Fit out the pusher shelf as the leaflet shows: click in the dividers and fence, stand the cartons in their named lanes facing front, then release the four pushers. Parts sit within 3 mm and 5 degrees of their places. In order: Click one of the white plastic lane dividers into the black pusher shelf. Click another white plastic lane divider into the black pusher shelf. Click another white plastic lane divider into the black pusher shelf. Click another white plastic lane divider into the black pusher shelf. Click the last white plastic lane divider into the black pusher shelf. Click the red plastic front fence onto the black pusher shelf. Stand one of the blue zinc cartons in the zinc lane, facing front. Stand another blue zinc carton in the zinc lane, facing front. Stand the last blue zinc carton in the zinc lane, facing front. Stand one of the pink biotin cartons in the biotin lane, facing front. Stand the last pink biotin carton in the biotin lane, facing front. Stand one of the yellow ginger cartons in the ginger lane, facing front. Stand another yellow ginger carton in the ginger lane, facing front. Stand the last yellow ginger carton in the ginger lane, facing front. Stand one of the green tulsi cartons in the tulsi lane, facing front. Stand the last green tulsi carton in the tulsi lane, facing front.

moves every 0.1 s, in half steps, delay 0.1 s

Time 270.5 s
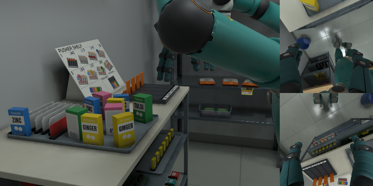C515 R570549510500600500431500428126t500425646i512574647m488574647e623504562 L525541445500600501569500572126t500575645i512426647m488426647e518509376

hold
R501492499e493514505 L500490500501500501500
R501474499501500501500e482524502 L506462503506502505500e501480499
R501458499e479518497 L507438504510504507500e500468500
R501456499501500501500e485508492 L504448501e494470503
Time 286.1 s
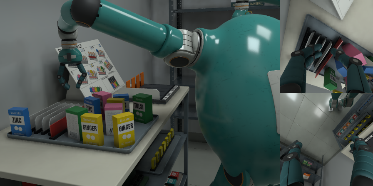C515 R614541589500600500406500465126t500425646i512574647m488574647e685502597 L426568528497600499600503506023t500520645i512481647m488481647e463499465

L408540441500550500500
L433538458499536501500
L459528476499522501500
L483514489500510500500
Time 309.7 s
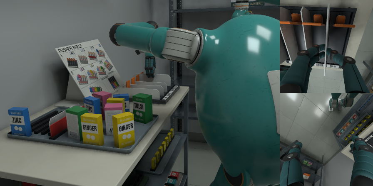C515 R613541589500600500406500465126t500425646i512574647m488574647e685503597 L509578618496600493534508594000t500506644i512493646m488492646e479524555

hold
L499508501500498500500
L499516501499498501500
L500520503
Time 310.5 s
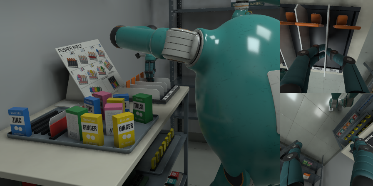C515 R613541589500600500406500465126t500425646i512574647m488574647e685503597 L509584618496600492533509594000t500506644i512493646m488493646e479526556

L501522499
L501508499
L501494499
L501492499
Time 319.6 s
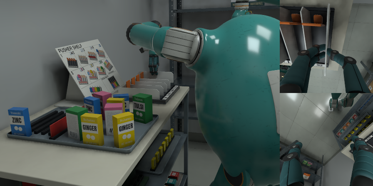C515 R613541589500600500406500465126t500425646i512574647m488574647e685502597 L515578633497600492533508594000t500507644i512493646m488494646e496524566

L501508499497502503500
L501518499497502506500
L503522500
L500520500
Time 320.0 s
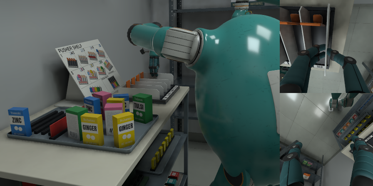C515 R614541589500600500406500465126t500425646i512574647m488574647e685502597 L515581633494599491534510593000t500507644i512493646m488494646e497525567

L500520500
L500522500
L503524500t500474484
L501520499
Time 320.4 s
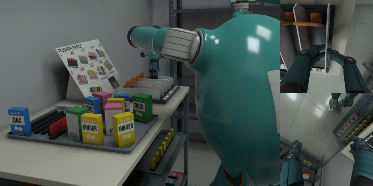C515 R613541589500600500406500465126t500425646i512574647m488574647e685502597 L514585633494599491534510594000t500507644i512493646m488493646e497527567

L501508499
L501496499
L501492499
hold
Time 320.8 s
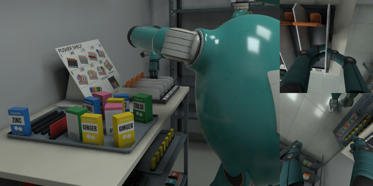C515 R613541589500600500406500465126t500425646i512574647m488574647e685503597 L514585633494599491534510593000t500507644i512494646m488494646e497527567

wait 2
L501496499t500479489i500518491m500517492
L501500499t500493497i500506498m500506498
Lt500501500i500499500m500499500
L501498499t500502500i500498500m500498500
L501494499t500503499i500497499m500497499
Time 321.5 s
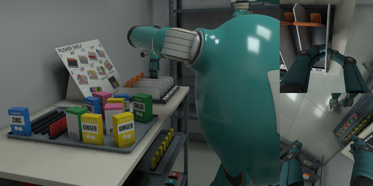C515 R613541589500600500406500465126t500425646i512574647m488574647e685502597 L514585633494599491534510594000t500509645i512493647m488493646e497527567

L503490500t500503499i500496499m500496499
L500480500t500513500i500487500m500488500
L499468499t500517501i500482501m500483501
L493440493500504500500m500485501
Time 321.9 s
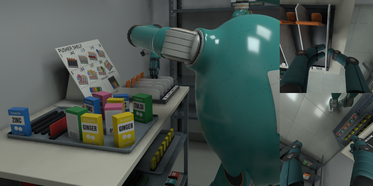C515 R614541589500600500406500465126t500425646i512574647m488574647e685502597 L515582633494599491534510593009t500514644i512488646m488488645e497526567

L485420487500508500500
L469420466500518500500
L448434444501530499500m500498500
L427460423500540497500
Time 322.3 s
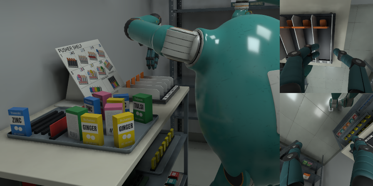C515 R614541589500600500406500465126t500425646i512574647m488574647e685502597 L511567629493599492541510591038t500528645i512473647m488474646e492518564

L414484408500548497500
L411496402501552499500
L408500399503552497500
L408500399501552496500
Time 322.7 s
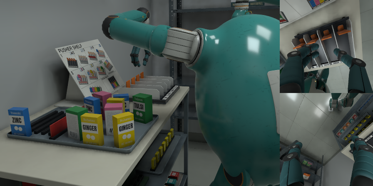C515 R613541589500600500406500465126t500425646i512574647m488574647e685503597 L497562613493600495565509575038t500528645i512473647m488473647e470516545

L408502399498552496500
L409500401498552496500
L409500401500552497500
L408500399500552497500e474482377
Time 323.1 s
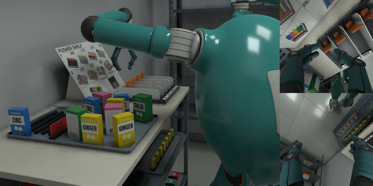C515 R613541589500600500406500465126t500425646i512574647m488574647e685503597 L474562588494600499591506540039t500528645i512473647m488473647e456515519

L408500399499552499500e490474380
L408500399498554496500
L409502401498554496500
L408500399500554497500
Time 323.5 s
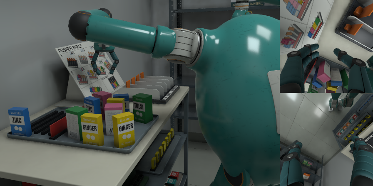C515 R614541589500600500406500465126t500425646i512574647m488574647e685503597 L455563566496600501600504502039t500528645i512473647m488473647e453511492

L411500402499552499500
L418500412497548497500
L432500427497540497500
L451500447499530499500
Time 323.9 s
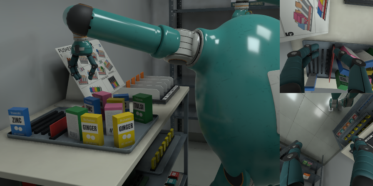C515 R613541589500600500406500465126t500425646i512574647m488574647e685502597 L436563545499600501593502464039t500528645i512473647m488473647e457506473

L470500467499518501500
L487500485499508501500
hold
L500500500
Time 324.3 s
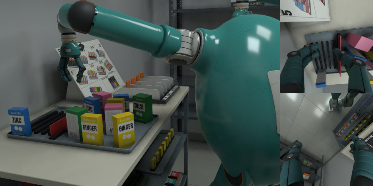C515 R613541589500600500406500465126t500425646i512574647m488574647e685502597 L429562536499600500587501451039t500528645i512473647m488473647e459504469

hold
B499500501
B496499511
B489498528
B483496545
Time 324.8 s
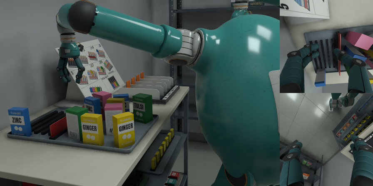C515 R612541589500600500407500463126t500425646i512574647m488574647e684502597 L428563532499600499588501452039t500528645i512473647m488473647e460504467

B480496552
B481496549
B486497536
B494499517
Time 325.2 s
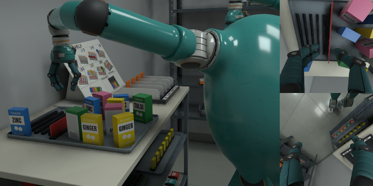C515 R604540583500600500413500450126t500425646i512574647m488574647e674502603 L430562500499600500594501466039t500528645i512473647m488473647e470504442

hold
hold
hold
hold
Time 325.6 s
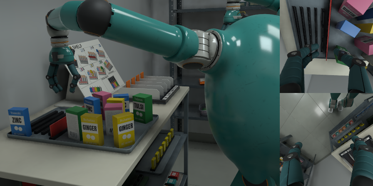C515 R602541584500600500414500449126t500425646i512574647m488574647e672502604 L430563498499600500594501467039t500528645i512473647m488473647e472504437

hold
hold
hold
L500510500t500495500i500506500m500505500
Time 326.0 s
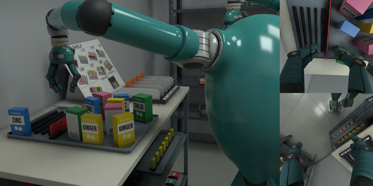C515 R602541583500600500414500449126t500425646i512574647m488574647e672502604 L430562498499600500594501467039t500528645i512473647m488473647e472504437

L500520500
L500530503m500505500
L500538503t500495500i500506500m500505500
L500546503500502500500t500495500i500506500m500505500
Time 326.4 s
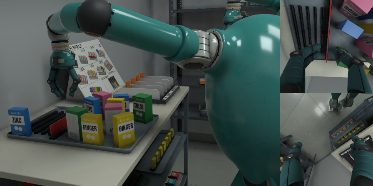C515 R603541583500600500414500449126t500425646i512574647m488574647e672502604 L430567498499600500594501467029t500523645i512478647m488477646e472504437

L501550501i500506500m500505500
L503556500t500495500i500506500m500505500
L506558500t500496500i500506500m500505500
L507554498t500495500i500506500m500505500
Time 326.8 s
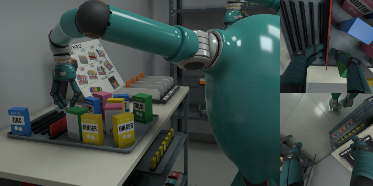C515 R603541583500600500414500449126t500425646i512574647m488574647e672502604 L430577498499600499594501466019t500519645i512484647m488482647e471505438

L507544498t500495500i500506500m500505500
L504528498t500496500i500506500m500505500
L501514499t500495500i500506500m500505500
L500506500t500495500i500505499m500505500
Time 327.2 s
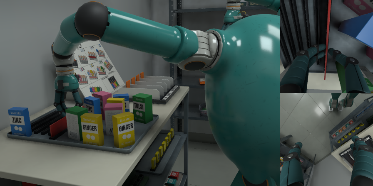C515 R602541583500600500414500449126t500425646i512574647m488574647e672502604 L431587498499600499594501466005t500512645i512491647m488489647e470506439

L500504500t500498500i500502499m500505500
L500502500t500501500m500505500
L500500500t500489495i500510496m500507497
L500496500t500478488i500518491m500515492
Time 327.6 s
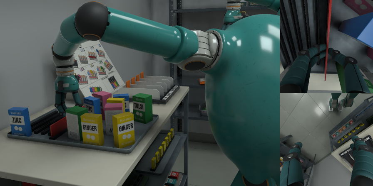C515 R603541583500600500414500449126t500425646i512574647m488574647e672502604 L431587498499600499594501466002t500512646i512493647m488493647e470507439

L500492500t500469481i500524487m500521488
L500482500m500521488
L500466500i500524487
L500438500499500499500t500472482
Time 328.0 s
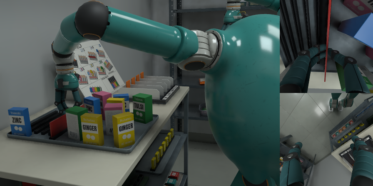C515 R602541583500600500414500449126t500425646i512574647m488574647e672502604 L431585498499600499594501466000t500509645i512494646m488494646e470506439

L501412501m500521488
L508398510500492500500
L521400522500480500500
L543424542500462500500
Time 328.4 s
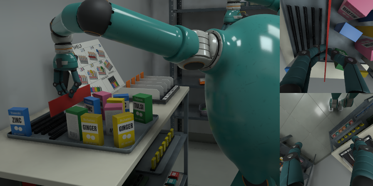C515 R602541583500600500414500449126t500425646i512574647m488574647e672502604 L433566499499600499596501470000t500508644i512494646m488494646e472504437

L562452562500444503500
L579478577500430503500
L586494584499422501500
L586500587500420500500
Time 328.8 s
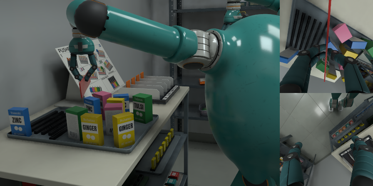C515 R603541583500600500414500449126t500425646i512574647m488574647e672502604 L447557514497600499599503514000t500508644i512494646m488494646e469505442

L589500589501420501500e467522578
L589500587499418501500e472516590
L592498589499416501500e475518604
L595500592499414501500e483520620
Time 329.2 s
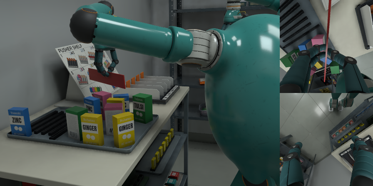C515 R602541583500600500414500449126t500425646i512574647m488574647e672502604 L466557533497600497573504568000t500508644i512494646m488494646e462510459

L595500592499412501500e494514625
L596502593499412501500
L596500593500412500500
L596498596499410499500
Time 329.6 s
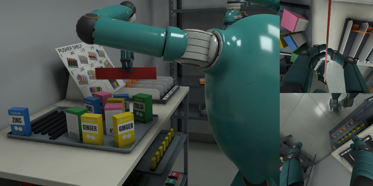C515 R602541583500600500414500449126t500425646i512574647m488574647e671502604 L487557554498600495518505598000t500508644i512494647m488494646e461513486

L596500593499412499500
L596502593499412499500
L596500593499412499500e558488602
L595500592499414499500
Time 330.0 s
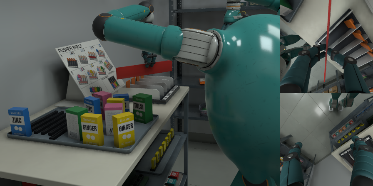C515 R602541583500600500414500449126t500425646i512574647m488574647e671502604 L508557575502600494453506588000t500508644i512494647m488494646e469514512

L593502591499414499500
L583514581499422499500
L565528562500440500500
L542548541501460499500
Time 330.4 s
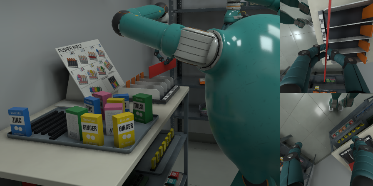C515 R603541583500600500414500449126t500425646i512574647m488574647e671502604 L527559593506600496412508547000t500508644i512494647m488494646e484512532

L522568520503478500500
L507578507503490500500
L501574501
L500558500
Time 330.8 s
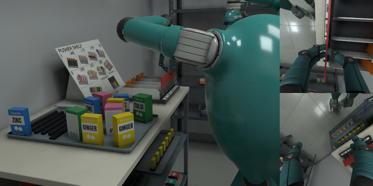C515 R602541583500600500414500449126t500425646i512574647m488574647e672502604 L531573598507600498406507533000t500508644i512494647m488494646e488518537

L500538500
L500520500
L500508500t500473483i500525486m500522487
hold
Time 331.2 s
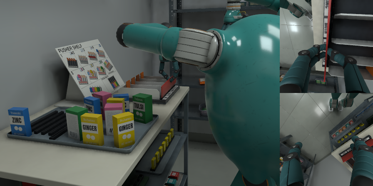C515 R603541583500600500414500449126t500425646i512574647m488574647e672502604 L531581598507600498406507534000t500508644i512494647m488494646e488523537

hold
hold
L496502502494500492500
L492506503489500485500
L494510503489500485500
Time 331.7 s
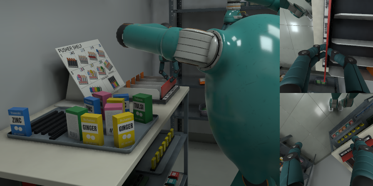C515 R603541583500600500414500449126t500425646i512574647m488574647e672502604 L531581598509600496406510533000t500508644i512494646m488494646e488524537

L497512503492500490500
L499514501
L500516500
L500520500
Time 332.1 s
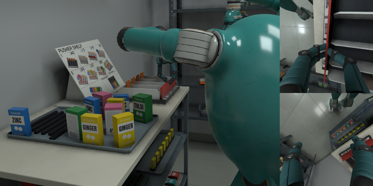C515 R603541583500600500414500449126t500425646i512574647m488574647e672502604 L530584598517598491407519533000t500508644i512494646m488494646e488527537

L499530499
L499540499
L501546499
L501530499
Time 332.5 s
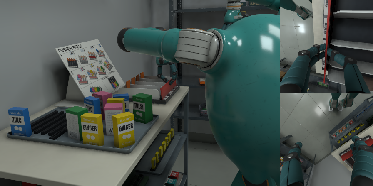C515 R603541583500600500414500449126t500425646i512574647m488574647e672502604 L530584599517598492407519533000t500507643i512493646m488493645e488528537

L499512499i500525487m500522489
L499510499
hold
hold
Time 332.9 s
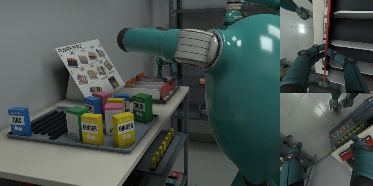C515 R603541583500600500414500449126t500425646i512574647m488574647e672503604 L530584599517598491407519533000t500507643i512493646m488493645e488528537

hold
L500506500
L499502499
L499492499
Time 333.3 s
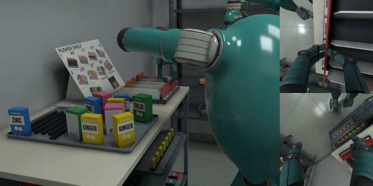C515 R603541583500600500414500449126t500425646i512574647m488574647e672502604 L530584598517598491407519533000t500507643i512493646m488493645e488528537

L500482500
L501480501
L500486500
hold
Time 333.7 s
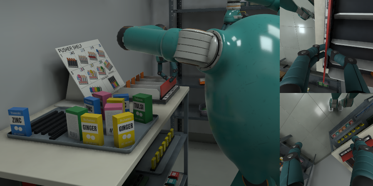C515 R603540583500600500414500449126t500425646i512574647m488574647e672502604 L530581598517598491407519533000t500507644i512493646m488493646e488526537

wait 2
L500500500
hold
L499504499500500506500
L497510500502498510500
